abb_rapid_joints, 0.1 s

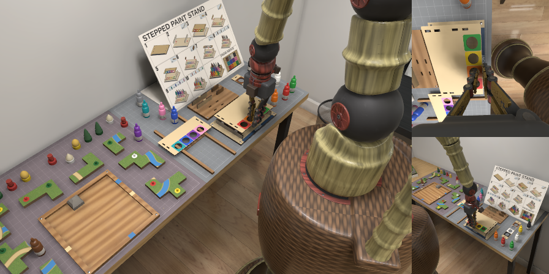R joints 58 14 50 102 2 14 -120, 251 -355 858, 1 0 -100, -86 51 0, 10. Torso joints 317. Base. Camera 229 581 1722, 14 -68 -72, -98 -20 0
MoveAbsJ [58.5,13.8,49.7,102.2,2.0,14.1,-119.6], vmax, fine, tool0;
g_MoveTo 10.0;
Set_torso [316.6];
Set_base [0.0,0.0,0.0];

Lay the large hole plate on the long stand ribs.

MoveAbsJ [58.5,14.5,50.0,101.7,0.8,13.4,-118.6], vmax, fine, tool0;
g_MoveTo 0.0;
Set_base [0.1,0.0,0.0];
